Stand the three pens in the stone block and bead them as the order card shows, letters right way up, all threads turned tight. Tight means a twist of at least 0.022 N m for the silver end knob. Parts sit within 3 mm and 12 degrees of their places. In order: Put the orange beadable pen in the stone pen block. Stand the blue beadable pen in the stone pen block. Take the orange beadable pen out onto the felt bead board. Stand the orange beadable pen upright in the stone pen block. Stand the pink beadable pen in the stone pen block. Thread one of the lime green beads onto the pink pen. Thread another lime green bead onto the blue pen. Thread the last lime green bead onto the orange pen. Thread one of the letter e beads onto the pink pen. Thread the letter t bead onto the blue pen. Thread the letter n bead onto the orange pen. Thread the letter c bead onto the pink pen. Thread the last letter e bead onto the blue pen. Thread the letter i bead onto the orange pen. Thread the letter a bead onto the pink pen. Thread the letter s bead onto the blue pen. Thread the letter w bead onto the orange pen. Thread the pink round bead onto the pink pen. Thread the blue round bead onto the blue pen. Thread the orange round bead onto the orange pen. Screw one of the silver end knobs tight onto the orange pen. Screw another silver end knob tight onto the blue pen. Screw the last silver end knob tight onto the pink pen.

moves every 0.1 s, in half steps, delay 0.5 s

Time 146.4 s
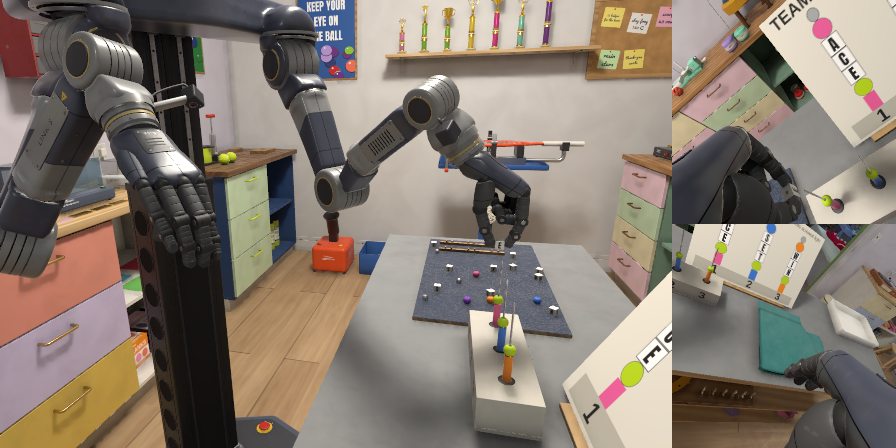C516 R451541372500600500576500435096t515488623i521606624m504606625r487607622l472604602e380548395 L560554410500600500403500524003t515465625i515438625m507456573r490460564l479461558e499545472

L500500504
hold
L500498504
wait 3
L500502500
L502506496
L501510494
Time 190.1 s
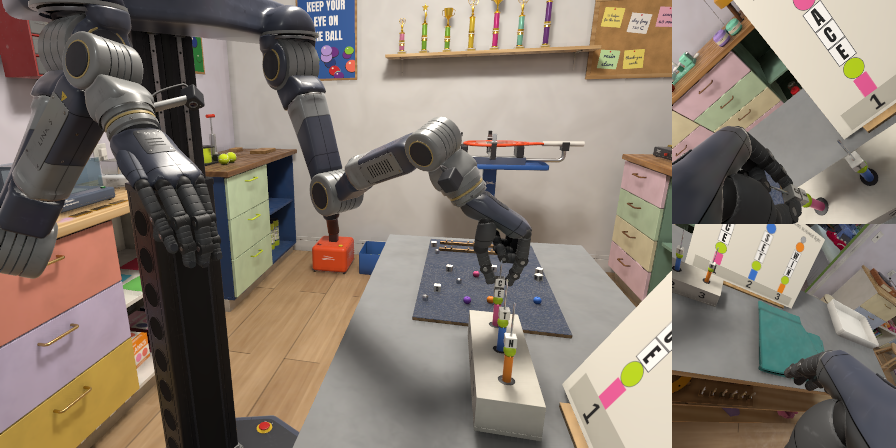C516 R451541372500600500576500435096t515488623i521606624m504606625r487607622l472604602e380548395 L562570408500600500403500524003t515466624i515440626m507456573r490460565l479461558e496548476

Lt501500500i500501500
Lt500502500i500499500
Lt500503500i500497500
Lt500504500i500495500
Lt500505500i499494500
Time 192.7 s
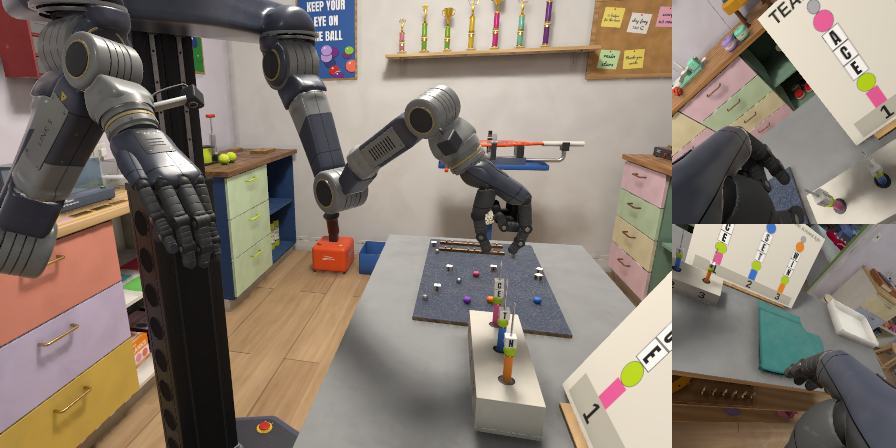C516 R451542372500600500576500435096t515488623i521606624m504606625r487607622l472604602e380548395 L562556413500600500403500524013t515473625i515434625m507456574r490460566l478461559e498546474

L503518610500496500500
L502522609
L500524608
L500526608500498500500
L501528606
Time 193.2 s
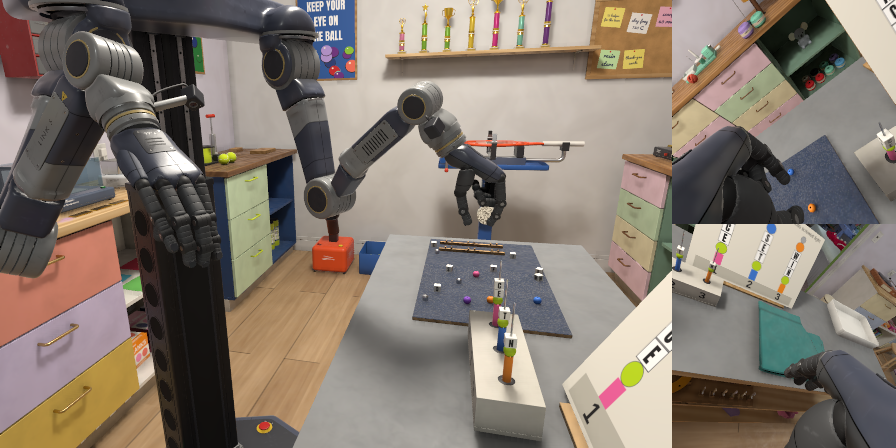C516 R451541372500600500576500435096t515488623i521606624m504606625r487607622l472604602e380548395 L562555442500600500403500522013t515473625i515434625m507456574r490460566l478461559e492553486

L502530607502498501500
L501532606502498501500
L501534606500496500500
L501534606
L501532606500498500500
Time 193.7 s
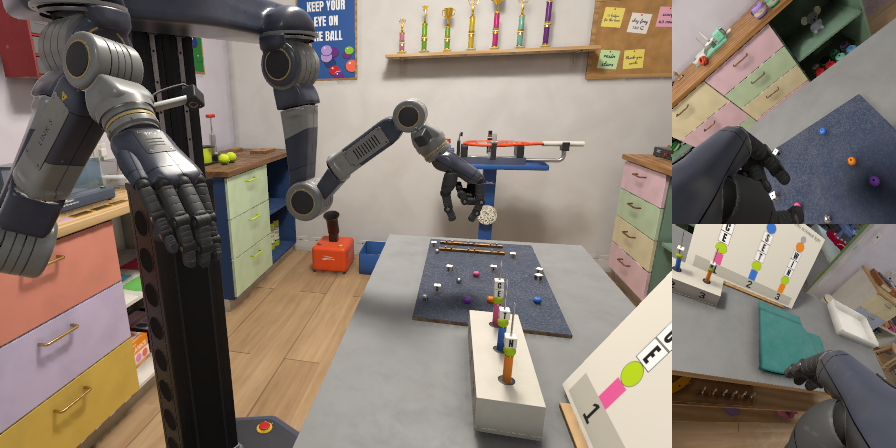C516 R451541372500600500576500435096t515488623i521606624m504606625r487607622l472604602e380548395 L563561472500600500402500520013t515473625i515434625m507456574r490460566l478461559e480557497

L501532606
L502534605500498500500
L502536605
L501540598503496499500
L500546586
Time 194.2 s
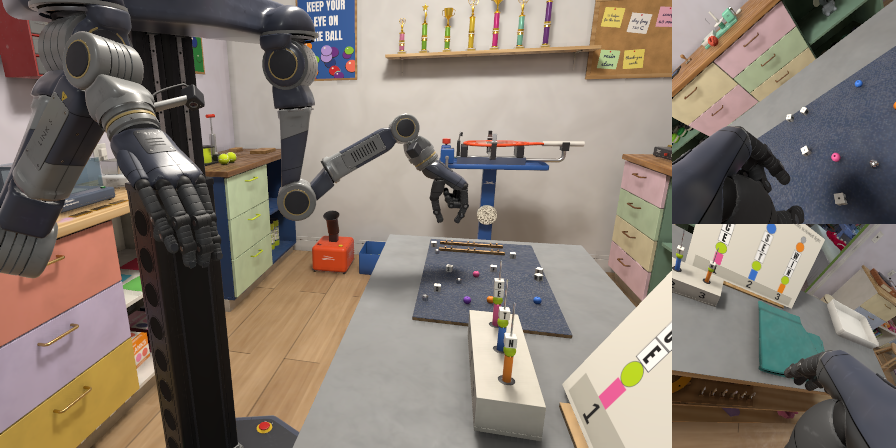C516 R451541372500600500576500435096t515488623i521606624m504606625r487607622l472604602e380548395 L563571501500600500402500518013t515473625i515434625m507456574r490460566l478461559e472557501

L499548567
L498548546500498500500
L499540529
L498528517
L498516508
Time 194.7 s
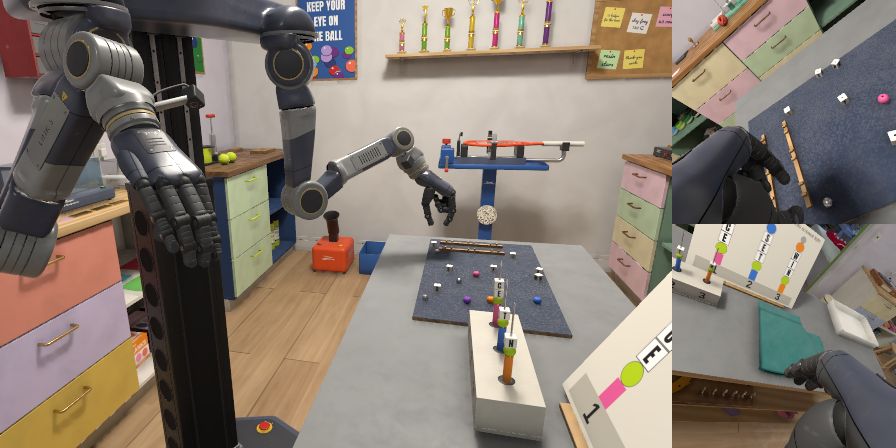C516 R451541372500600500576500435096t515488623i521606624m504606625r487607622l472604602e380548395 L564581529500600500401500516013t515473625i515434625m507456574r490460566l478461559e477557500

L498508504
L499504502
hold
hold
L498504499500498500500
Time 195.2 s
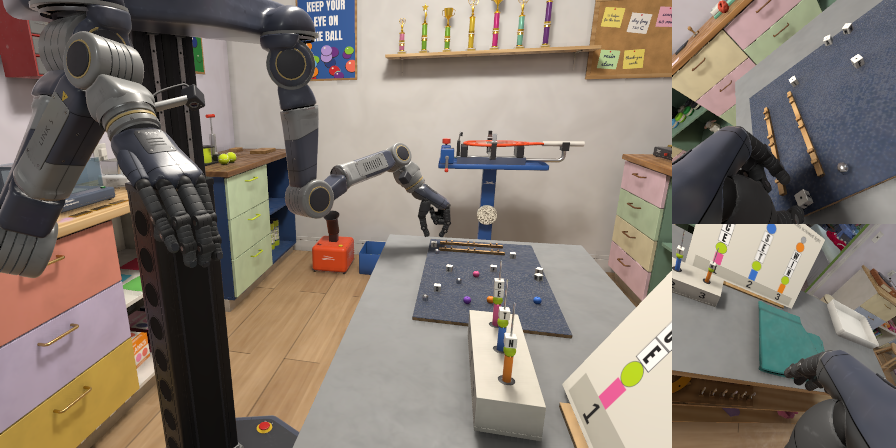C516 R451541372500600500576500435096t515488623i521606624m504606625r487607622l472604602e380548395 L564592538500600500401500515013t515473625i515434625m507456574r490460566l478461559e480557500

L499512497500494500500
L497518496
L498520499
L498516499
L499510502
L499504502
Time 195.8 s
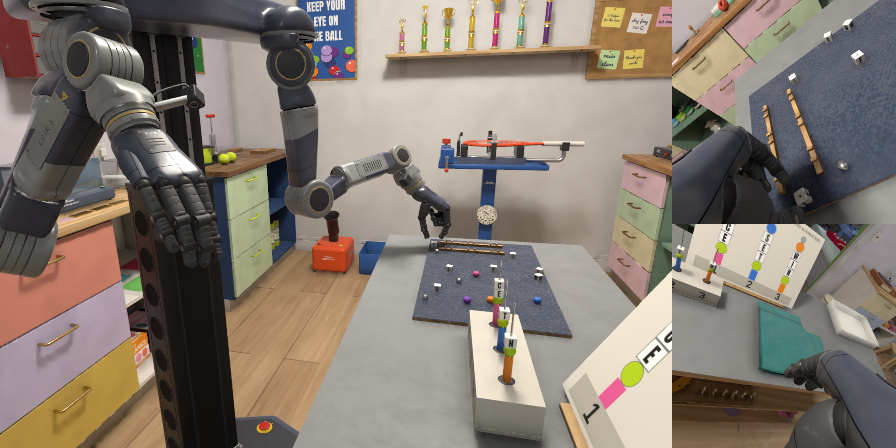C516 R451541372500600500576500435096t515488623i521606624m504606625r487607622l472604602e380548395 L564593539500600500401500514013t515473625i515434625m507456574r490460566l478461559e479557500

hold
hold
Lt500494500i500504501
hold
Lt500495500i501505500
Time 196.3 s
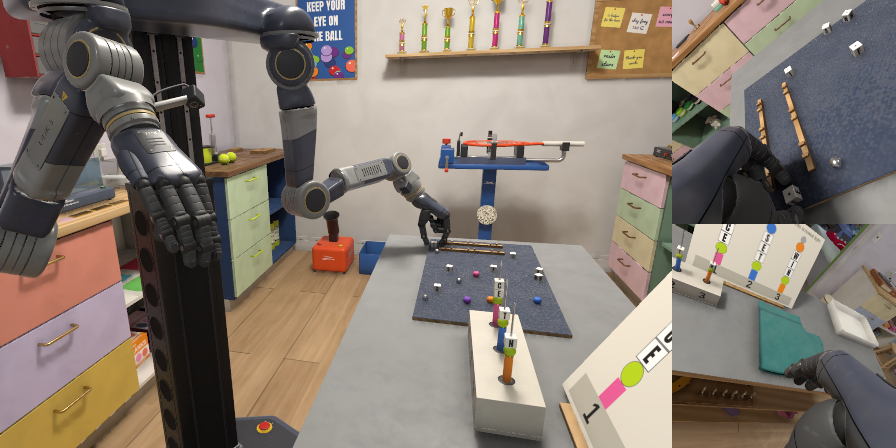C516 R451541372500600500576500435096t515488623i521606624m504606625r487607622l472604602e380548395 L564598538499600500401499512013t515473625i515434625m507456574r490460566l478461559e478557500

Lt500495500i501507500
Lt500495500i501507500
Lt500499499i500503499
Lt500499499m500500499
Lr500500499l501500499
hold
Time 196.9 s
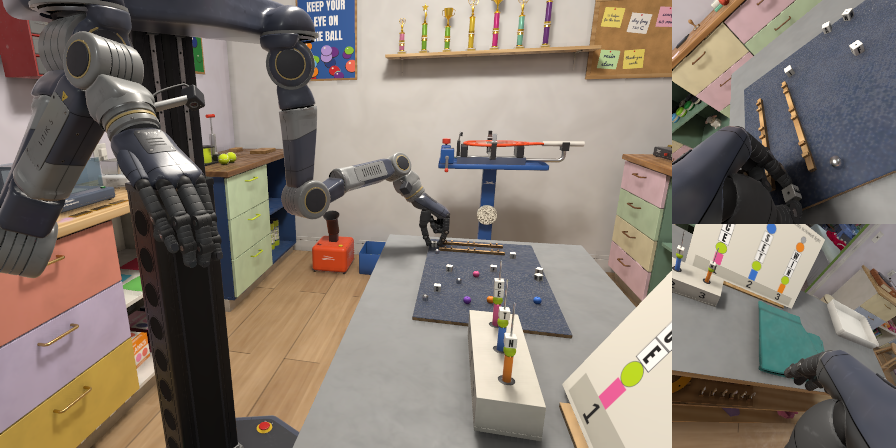C516 R451541372500600500576500435096t515488623i521606624m504606625r487607622l472604602e380548395 L564598538500600500401500512005t515467625i516439626m507456574r490460566l478461559e478557500

hold
L497484501
L498466499
L498444490
L499428477500502500500
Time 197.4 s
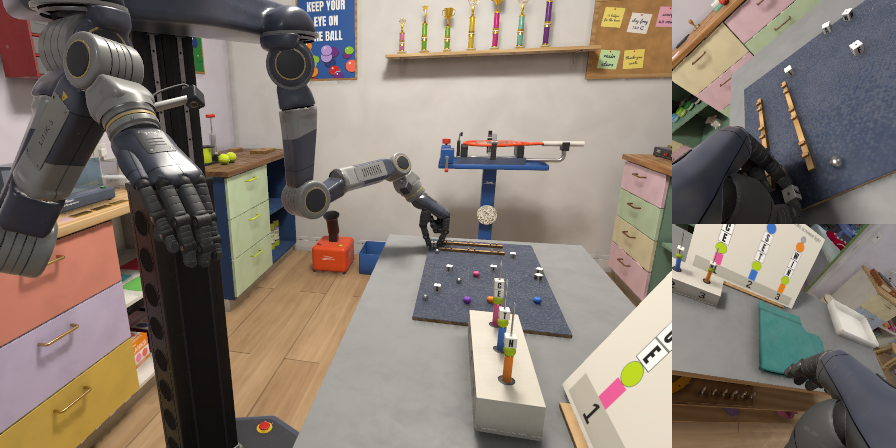C516 R451541372500600500576500435096t515488623i521606624m504606625r487607622l472604602e380548395 L564598538500600500401500512004t515467625i516440626m507456573r490460565l479461559e478557500

L496426451
L494434425500502500500
L492444408500504500500
L491452401
L492460399497502501500
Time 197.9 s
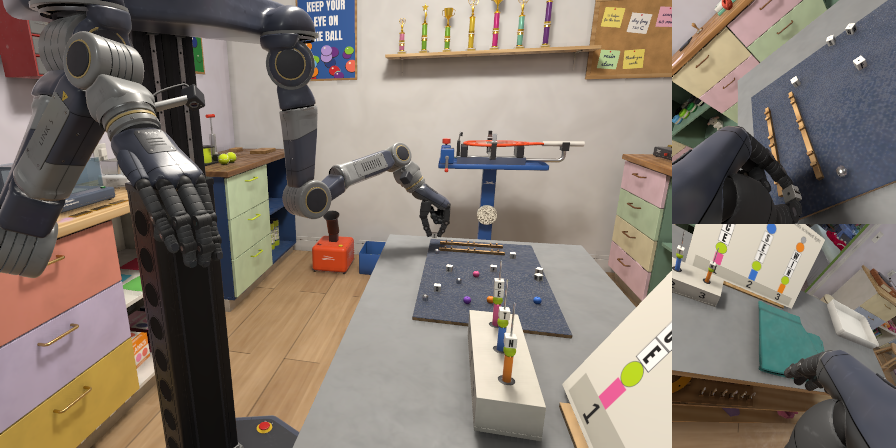C516 R451541372500600500576500435096t515488623i521606624m504606625r487607622l472604602e380548395 L564589537500600500401500512004t515467624i516440626m507456573r490460565l479461558e478557500

L493466397498502499500
L494468395500502500500
L494466395499504502500
L493466397
L491468396498502499500
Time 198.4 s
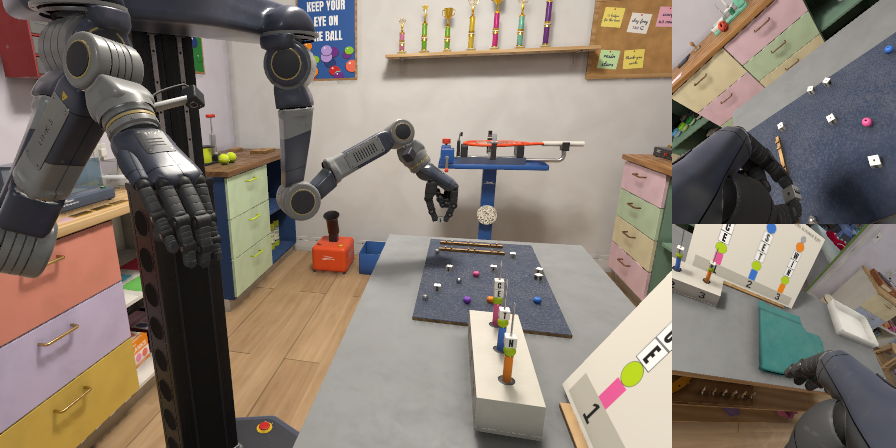C516 R451541372500600500576500435096t515488623i521606624m504606625r487607622l472604602e380548395 L563573514500600501401500515004t515467624i516440626m507456573r490460565l479461558e473557500

L492466394498502499500
L494466395500504500500
L493468397
L493470397497502501500
L492472394497502501500
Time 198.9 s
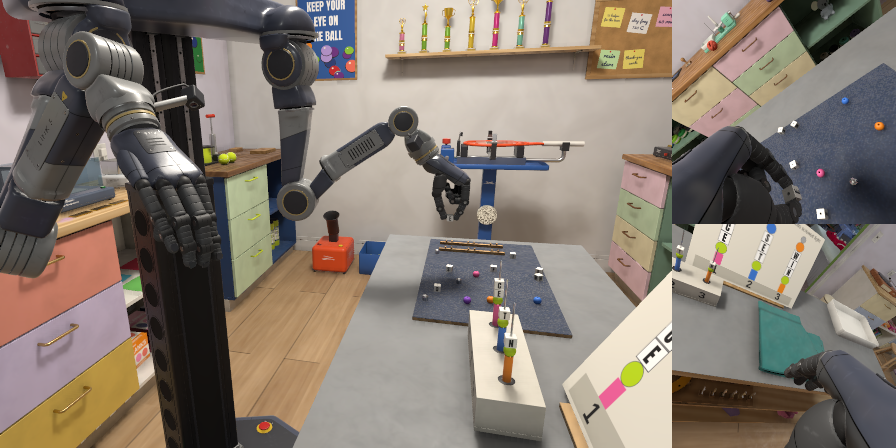C516 R451541372500600500576500435096t515488623i521606624m504606625r487607622l472604602e380548395 L561564484500600500401500517004t515467624i516440626m507456573r490460565l479461558e473557500

L492474394500504500500
L492476394
L492478394
L493482393498502499500
L493486393498504499500
